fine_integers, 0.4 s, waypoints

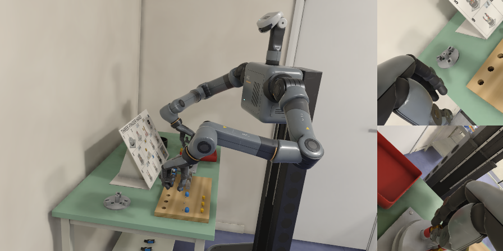R 377 -165 105, -4 9 -100, -98 18 6, 2, tips 17 36 123, 24 55 124, 6 53 124, -14 43 56. L 527 376 172, 0 0 -100, -81 59 0, 23, tips 16 -27 124, 25 -67 125, 6 -66 125, -13 -40 67. Base. Camera 692 1313 679, -20 -94 -29, -98 18 8
37717,-16457,10472,-19949,23885,1493,168,1659,3616,12304,2424,5529,12417,560,5339,12420,-1353,4254,5630,52737,37644,17201,14181,-28016,-29,2299,1641,-2710,12359,2530,-6667,12465,560,-6649,12455,-1311,-4033,6677,0,0,0

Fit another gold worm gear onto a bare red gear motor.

37725,-16452,10795,-19949,23891,1493,723,1661,3286,12351,2427,5768,12438,560,5704,12462,-1338,4217,5662,52756,37640,17193,14181,-28014,-31,2294,1650,-2670,12362,2539,-6682,12463,560,-6654,12452,-1320,-4020,6599,1,0,-1
